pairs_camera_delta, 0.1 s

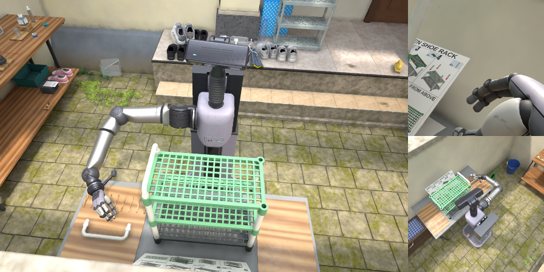R -358 311 1092, 59 79 15, 4 17 -99, 32, tips 13 17 104, 20 62 105, 5 62 105, -8 34 55. Base. Camera 1196, 2 -67 -74

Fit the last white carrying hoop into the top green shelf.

position x=-32 y=+40 z=+25 rotation rx=+10.8 ry=-0.3 rz=+5.3 grip=+1 thumb thumb_x=+0 thumb_y=+0 thumb_z=+0 index index_x=+0 index_y=+1 index_z=+0 middle middle_x=+0 middle_y=+0 middle_z=+0 ring ring_x=+0 ring_y=+0 ring_z=+0 | base forward=+0 left=+0 turn_left=+0.0
